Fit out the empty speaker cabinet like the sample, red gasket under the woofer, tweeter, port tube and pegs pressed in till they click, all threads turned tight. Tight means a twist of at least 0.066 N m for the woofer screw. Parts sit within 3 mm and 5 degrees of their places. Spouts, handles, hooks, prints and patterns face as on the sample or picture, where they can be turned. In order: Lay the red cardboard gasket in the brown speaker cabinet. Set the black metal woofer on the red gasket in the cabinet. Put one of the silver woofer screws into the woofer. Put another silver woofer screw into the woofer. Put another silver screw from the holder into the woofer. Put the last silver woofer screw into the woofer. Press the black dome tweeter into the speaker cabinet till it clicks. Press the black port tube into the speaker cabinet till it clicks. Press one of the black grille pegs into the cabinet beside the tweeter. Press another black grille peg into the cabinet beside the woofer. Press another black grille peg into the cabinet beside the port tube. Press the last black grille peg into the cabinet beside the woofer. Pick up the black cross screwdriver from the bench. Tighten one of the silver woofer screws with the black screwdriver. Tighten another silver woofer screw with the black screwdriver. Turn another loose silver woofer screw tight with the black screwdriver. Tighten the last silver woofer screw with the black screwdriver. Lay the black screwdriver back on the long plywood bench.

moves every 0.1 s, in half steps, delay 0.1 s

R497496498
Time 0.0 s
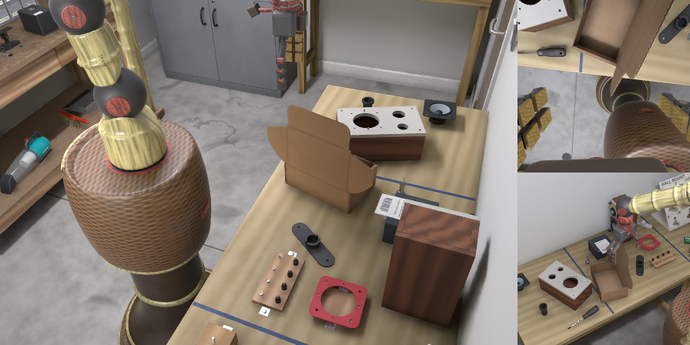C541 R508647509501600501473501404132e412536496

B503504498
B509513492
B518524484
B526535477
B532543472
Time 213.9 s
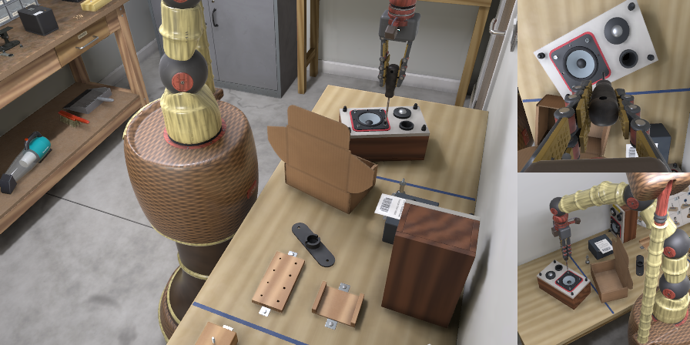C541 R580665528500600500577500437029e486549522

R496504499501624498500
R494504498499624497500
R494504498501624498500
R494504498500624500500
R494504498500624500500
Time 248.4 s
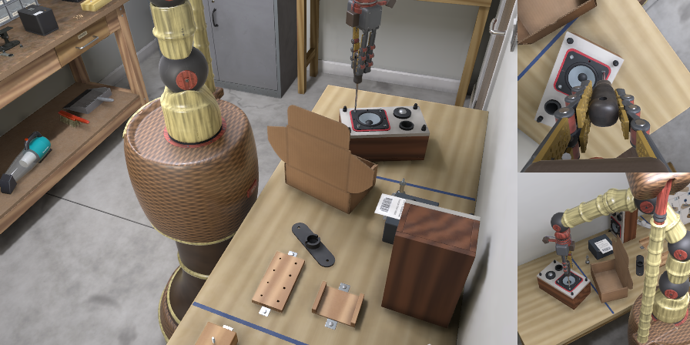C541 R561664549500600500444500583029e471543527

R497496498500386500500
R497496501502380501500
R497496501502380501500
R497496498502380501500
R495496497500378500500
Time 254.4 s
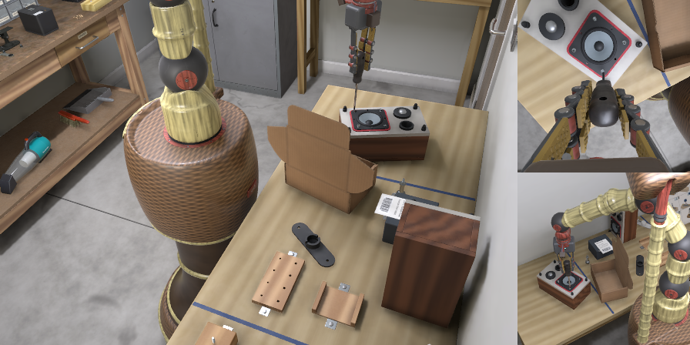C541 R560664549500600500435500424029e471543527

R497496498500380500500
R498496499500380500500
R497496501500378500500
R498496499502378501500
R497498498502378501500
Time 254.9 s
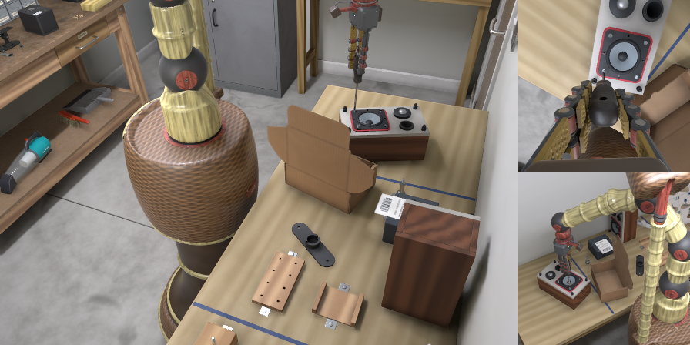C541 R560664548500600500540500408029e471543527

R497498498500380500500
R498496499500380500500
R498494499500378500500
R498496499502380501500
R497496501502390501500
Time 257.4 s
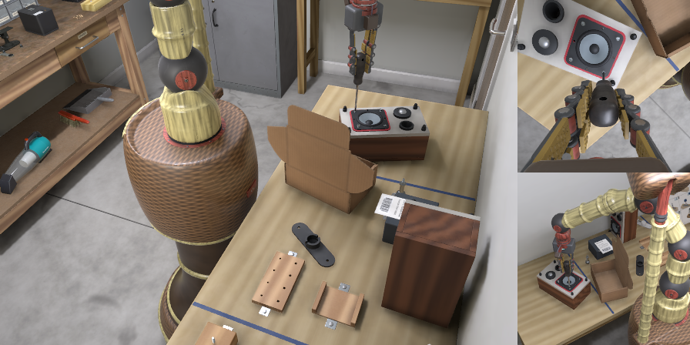C541 R561665548500600500401500484029e472543527

R496508499500624500500
R496508499500624500500
R494508498500622500500
R494508498500612500500
R494508498500594500500
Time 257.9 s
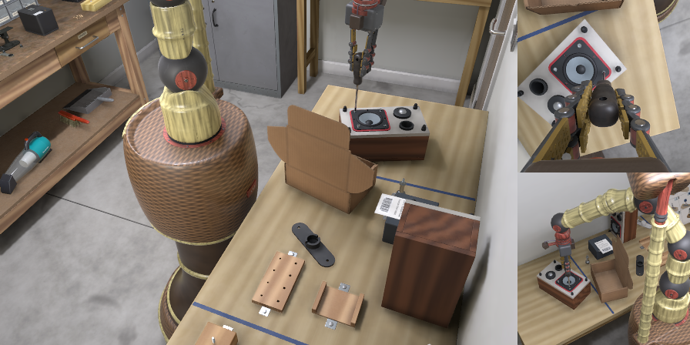C541 R561665549500600500440500580029e473543527

R494508498500558500500
hold
R494508498500506500500
hold
hold
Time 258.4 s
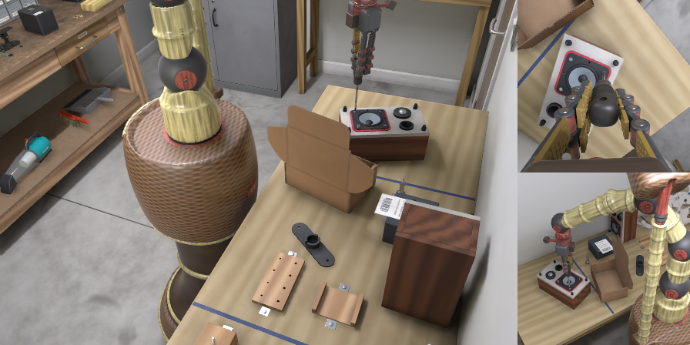C541 R561665549500600500462500592029e473543527

R496498499
R496490499500494500500
R496490499500464500500
R494490498502428501500
R494494498502400501500
R496494499502386501500
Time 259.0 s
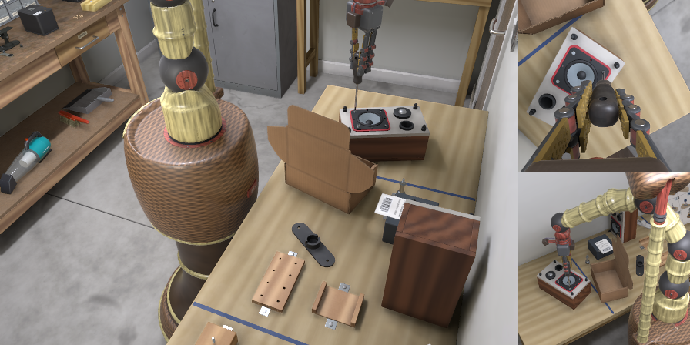C541 R560664549500600500431500573029e472543527

R496496499500380500500
R498496499500378500500
R497498498502378501500
R497496498502380501500
R497496498502380501500
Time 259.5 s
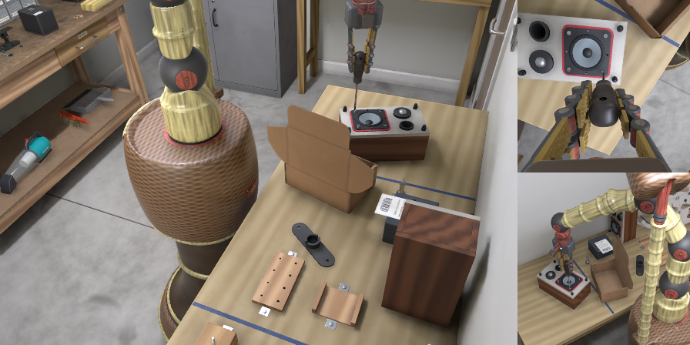C541 R560664549500600500404500471029e472543527

R496496499500378500500
R496496499500378500500
R497496498502378501500
R498496499502380501500
R498498499500380500500
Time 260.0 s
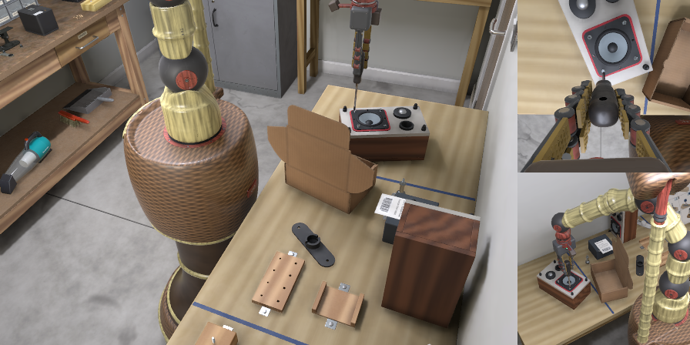C541 R560664548500600500485500401029e471543527

R498496499500378500500
R497496498500378500500
R497496498502378501500
R497496498502378501500
R498496499500380500500
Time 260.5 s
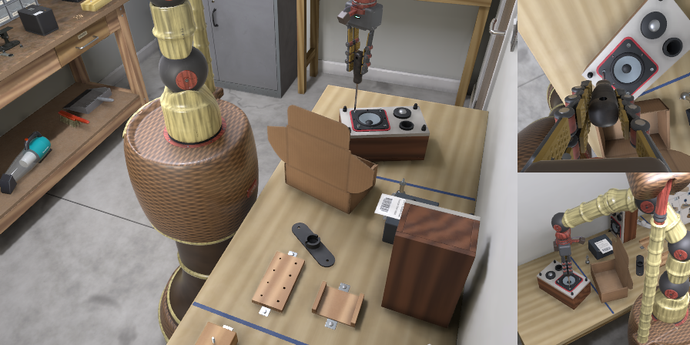C541 R560664548500600500582500443029e472543527

R498496499500382500500
R497496501500390500500
R498498499500408500500
R498506499500446500500
R496512499500486500500
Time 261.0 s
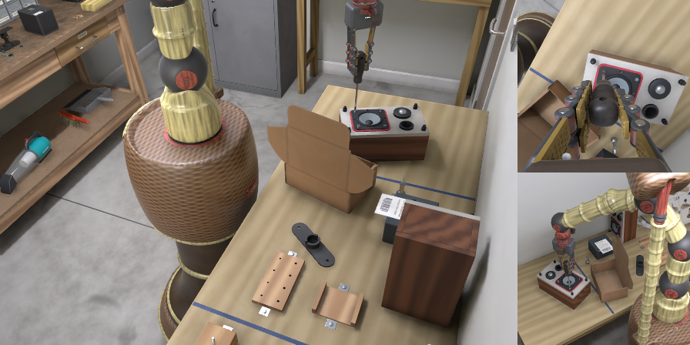C541 R561665548500600500594500535029e472543527

R494510498500534500500
R495508497500574500500
R495508497500602500500
R496508499500616500500
R494508498500622500500
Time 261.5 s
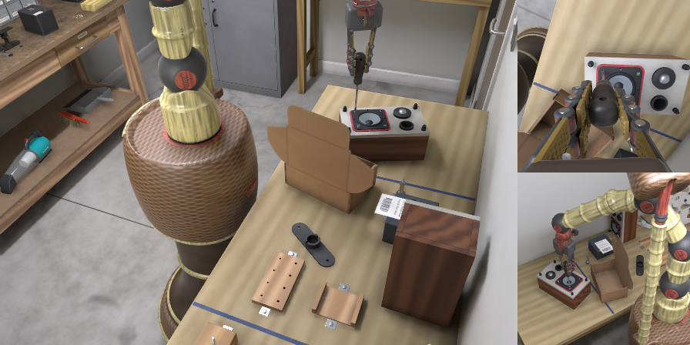C541 R561665548501600500598500482029e472543527

R494508498500624500500
R494508498500624500500
R494508498500624500500
R494508498500624500500
R494508498500624500500
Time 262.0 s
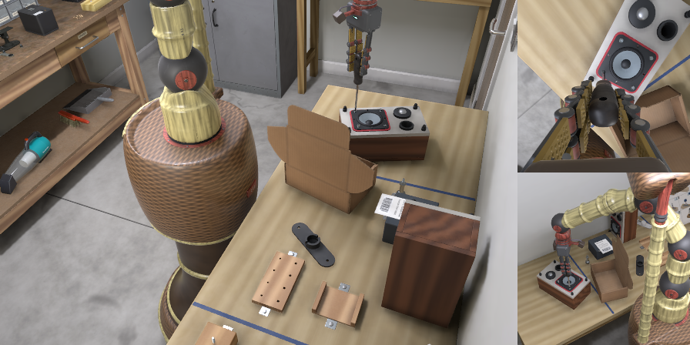C541 R561665548500600500527500404029e473543527

R493508500498622499500
R493508500498622499500
R494508498500624500500
R494508498500624500500
R494508498500624500500
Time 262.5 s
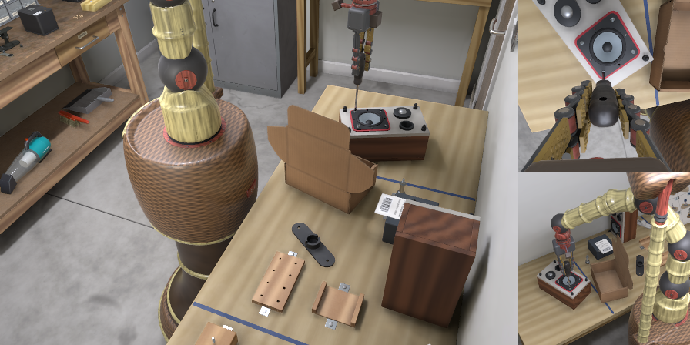C541 R561665549500600500425500434029e473543527

R494508498500624500500
R494508498500624500500
R494508498498624499500
R494508498498624499500
R494508498500622500500
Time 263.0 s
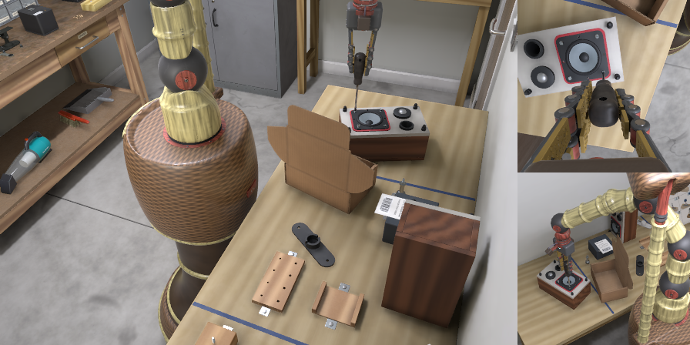C541 R561665549500600500408500539029e473543527

R495508497500612500500
R494508498500594500500
R494508498498558499500
hold
hold
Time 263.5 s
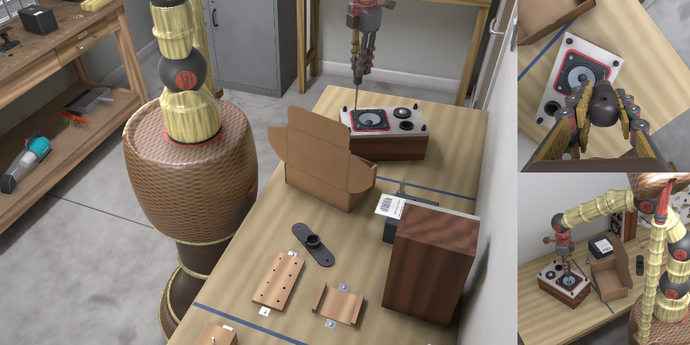C541 R561665549500600500461500592029e473543527

hold
R495500497
R495492497500496500500
R494490498500464500500
R494490498500428500500
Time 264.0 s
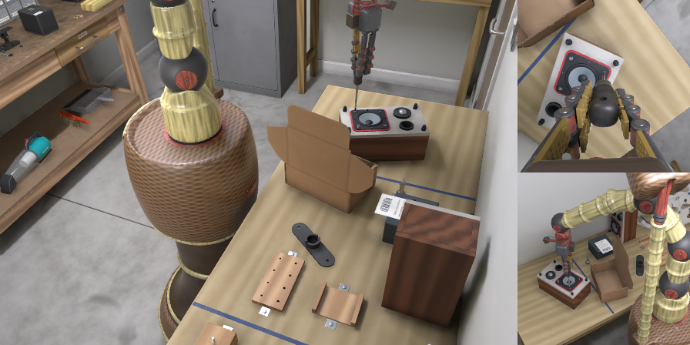C541 R561665548500600500452500588029e472543527

R494494501500400500500
R496496499502386501500
R497496501502380501500
R498496499502380501500
R496496499500378500500
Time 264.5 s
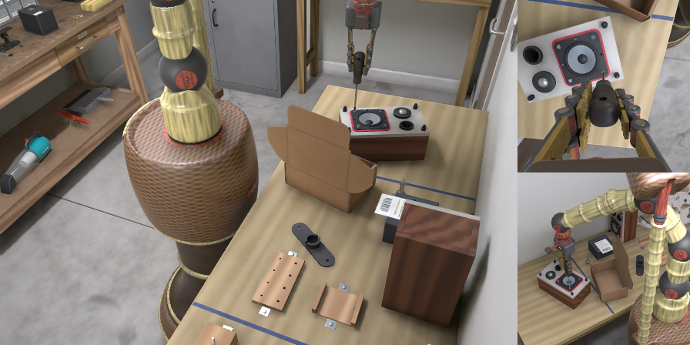C541 R560665549500600500400500504029e472543527

R494496498500378500500
R496496499502378501500
R497496498502380501500
R498496496500380500500
R497496498500378500500
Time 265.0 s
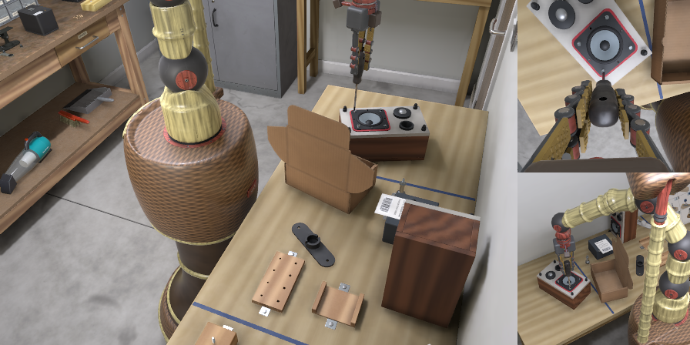C541 R560665548500600500453500412029e471543527

R497496498499378502500
R498496499500378500500
R498496499502380501500
R497496498502380501500
R498496499500378500500
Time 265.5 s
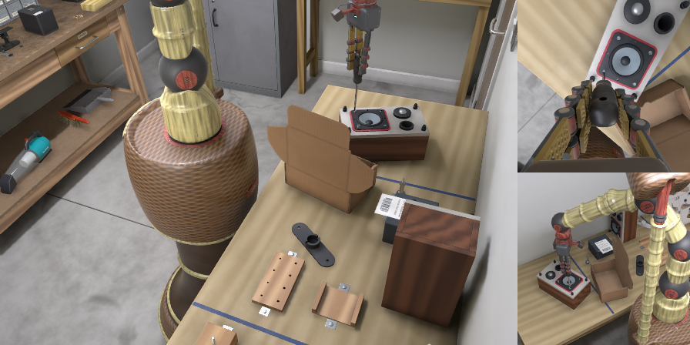C541 R560664548500600500559500419029e472543527

R498496499500378500500
R498496499500378500500
R498498499502380501500
R498498499502392501500
R498498499500410500500
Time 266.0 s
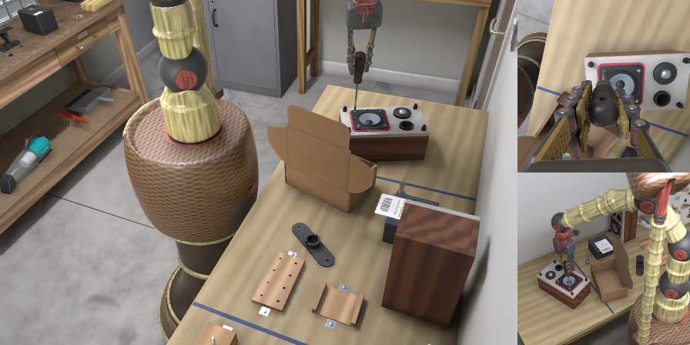C541 R561665548500600500599500514029e472543527

R496504499500446500500
R496512499500486500500
R496510499500534500500
R497508498500572500500
R495508497500600500500
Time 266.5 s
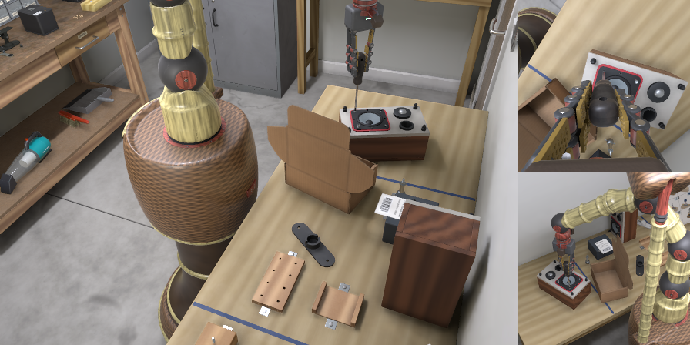C541 R561665549500600500599500513029e473543527

R495508497498616499500
R494508498498624499500
R494508498498624499500
R494508498498624499500
R494508498500624500500
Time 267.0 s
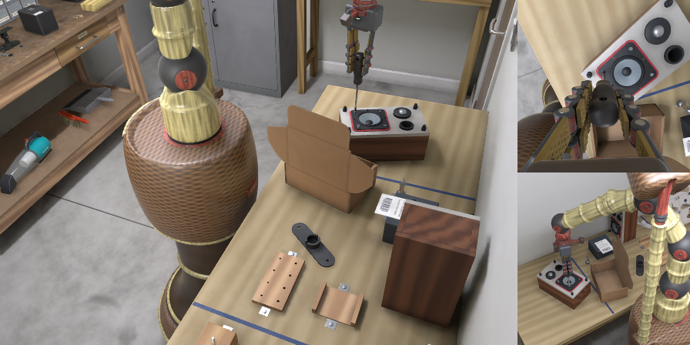C541 R561665549500600500557500418029e473543527

R492508497500624500500
R492508497500624500500
R493508500498624499500
R493508500498624499500
R494508498500624500500
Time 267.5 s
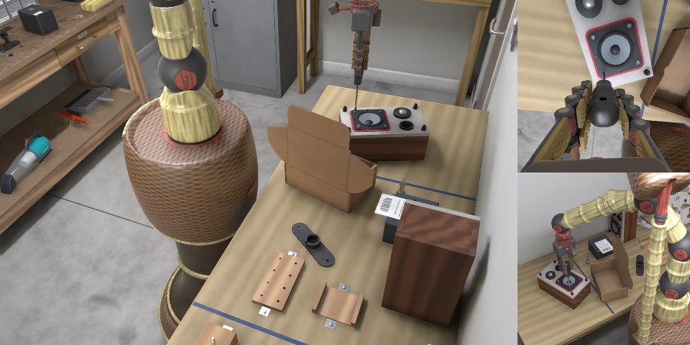C541 R560665549501600499451500413029e472543527

R494508498500624500500
R494508498500624500500
R494508498500622500500
R494508498500622500500
R496508499500624500500
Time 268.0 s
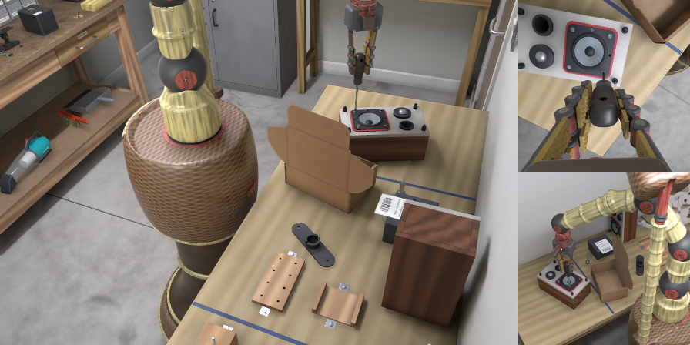C541 R561666549500600500400500506029e472543527

R496508499500624500500
R496508499500622500500
R494508498500612500500
R494508498500594500500
R494508498500558500500
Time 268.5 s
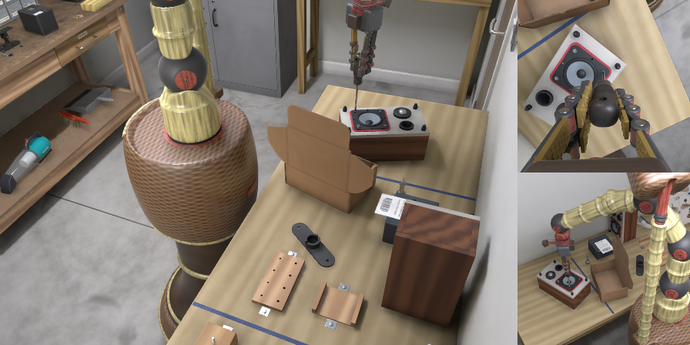C541 R561666549500600500453500588029e473544527

hold
hold
hold
R494500498
R494492498500496500500
R494490498502464501500
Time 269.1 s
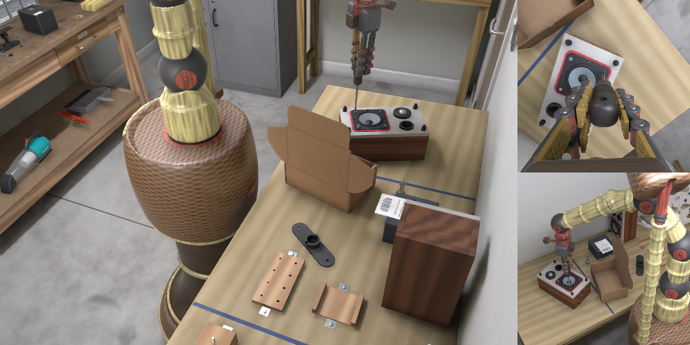C541 R561665549500600500460500592029e472543527

R494490498502428501500
R496494499502400501500
R496496499500386500500
R497496501500380500500
R496496499502380501500
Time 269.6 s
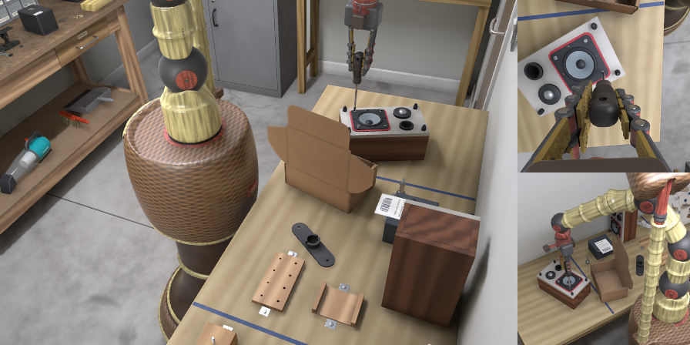C541 R560665549500600500403500526029e472543527

R497496498502378501500
R497496498502378501500
R497496498502380501500
R496496499502380501500
R496496499500378500500
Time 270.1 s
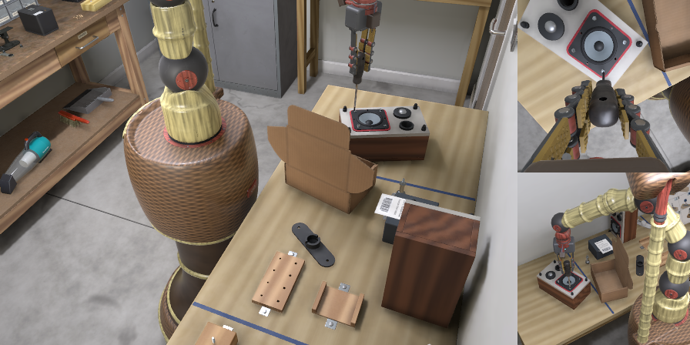C541 R560665549500600500434500425029e472543527

R497496498500378500500
R497496498500378500500
R497496498502378501500
R497496498502380501500
R499496497500380500500
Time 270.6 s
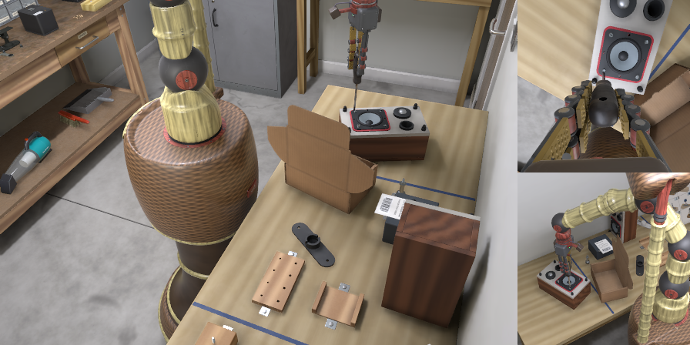C541 R560665549500600500539500408029e471543527

R498496499500378500500
R498496499500378500500
R498496499502378501500
R498496499502380501500
R498498499500392500500
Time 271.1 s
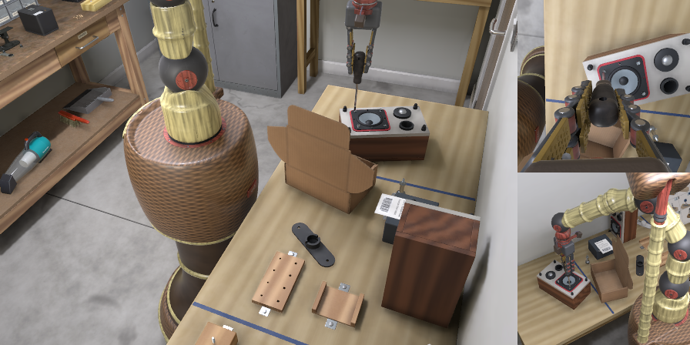C541 R560665548500600500600500496029e472543527

R498498499500410500500
R496506499500444500500
R496512499500486500500
R494510498500534500500
R495508497500574500500
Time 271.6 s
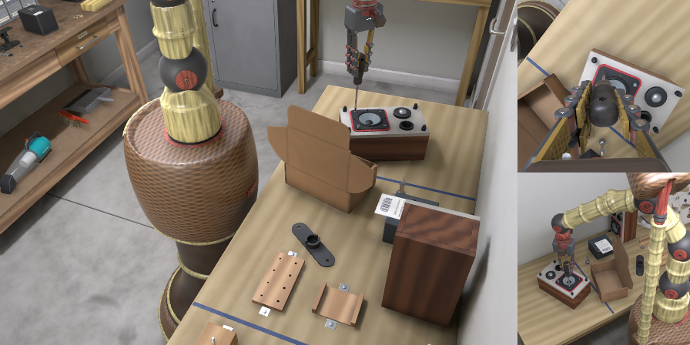C541 R560666549500600500596500528029e472543527

R495508497500602500500
R496508499500616500500
R494508498500622500500
R494508498500624500500
R494508498500624500500
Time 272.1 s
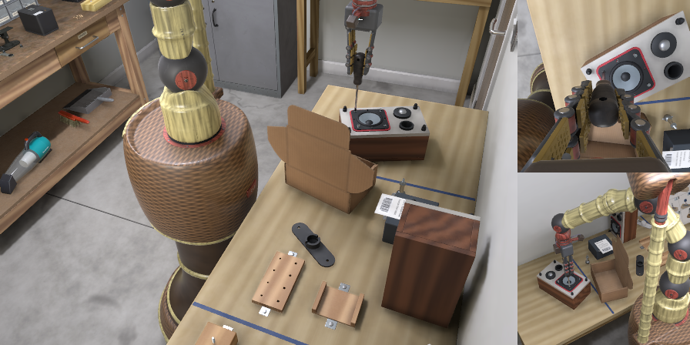C541 R560666549500600500574500433029e472543527

R494508498500624500500
R493508500500624500500
R493508500500624500500
R493508500500624500500
R494508498500624500500
